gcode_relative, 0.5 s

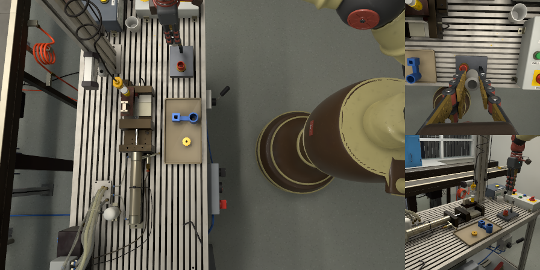R 765 -179 202, 1 1 -100, 22 -98 -1, 25. Camera 610 251 985, 2 -15 -99, -99 -14 0

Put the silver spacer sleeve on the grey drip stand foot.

G91 G1 X2.9 Y-23.3 Z-1.0 A-0.1 B0.1 C-0.1 S0.0
